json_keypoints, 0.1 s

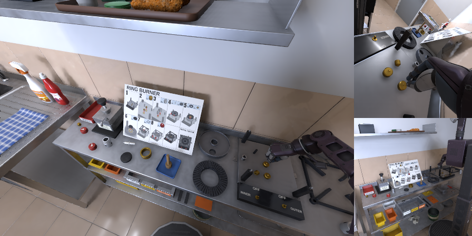R 437 -414 80, 0 0 -100, 17 98 0, 0, tips 13 34 104, 20 45 106, 5 40 104, -9 35 51, -18 34 46. Base. Camera 130 1 681, 67 4 -74, 5 -100 0
{"arm": {"points": [437.0, -413.5, 200.4, 435.3, -423.7, 80.5, 438.7, -404.0, 80.4], "thumb": [13.0, 33.7, 104.3], "index": [19.7, 44.7, 106.1], "middle": [5.0, 40.0, 104.1], "ring": [-8.5, 34.7, 50.6], "little": [-18.2, 34.2, 45.8]}, "base": [0.0, 0.0, 0.000]}

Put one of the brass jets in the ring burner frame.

{"arm": {"points": [437.0, -413.6, 200.4, 432.0, -442.5, 80.4, 442.1, -385.3, 80.3], "thumb": [11.0, -4.3, 105.3], "index": [14.7, 83.7, 106.2], "middle": [3.9, 32.0, 71.1], "ring": [-8.5, 33.7, 52.6], "little": [-17.2, 33.2, 47.8]}}
